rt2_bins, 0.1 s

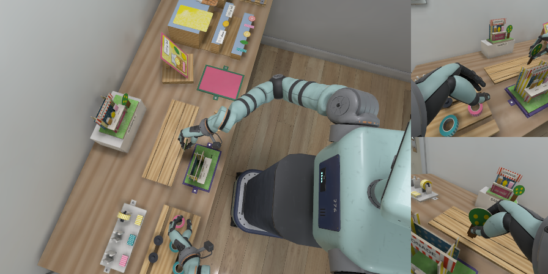R 522 -121 940, 19 46 -87, 98 -12 15, 0, tips 13 33 105, 17 45 106, 4 45 106. L 478 143 964, -10 -64 -76, -99 15 0, 15, tips 13 -26 105, 18 -53 106, 3 -53 106. Base. Camera 415 85 1809, 4 -28 -96, -99 -15 0

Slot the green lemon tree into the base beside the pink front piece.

0 116 121 126 131 115 129 255 128 128 128 128 128 128 128 128 128 128 128 128 128 128 128 209 128 128 128 128 128 128 128 128 128 128 128 128
